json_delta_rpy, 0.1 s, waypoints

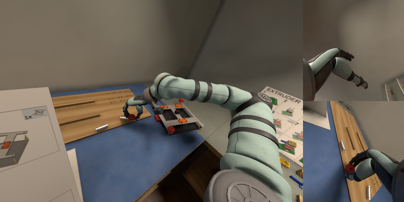R 497 -257 69, 0 0 -100, 82 58 0, 25, tips 13 20 104, 20 58 105, 5 58 105. L 555 430 364, 69 14 -71, -70 -12 -71, 79, tips 12 7 104, 18 -85 106, 3 -85 105. Base. Head -42 20. Camera 249 -62 383, 54 -63 -56, -63 -74 23

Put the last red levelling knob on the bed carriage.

{"right": {"position": {"x": -3.0, "y": 0.0, "z": 38.9}, "rotation": {"roll": -0.1, "pitch": -0.4, "yaw": -1.0}, "grip": 0.13, "thumb": {"thumb_x": 0.7, "thumb_y": 8.0, "thumb_z": -1.3}, "index": {"index_x": -0.9, "index_y": -3.6, "index_z": -0.7}, "middle": {"middle_x": 0.0, "middle_y": -3.7, "middle_z": -1.1}}, "left": {"position": {"x": -5.6, "y": -1.2, "z": 39.3}, "rotation": {"roll": 0.0, "pitch": 0.0, "yaw": -0.2}, "thumb": {"thumb_x": 0.0, "thumb_y": 0.0, "thumb_z": 0.1}, "index": {"index_x": -0.1, "index_y": 0.4, "index_z": -0.2}, "middle": {"middle_x": 0.1, "middle_y": 0.7, "middle_z": 0.1}}, "head": {"pan": 0.7, "tilt": 0.1}}
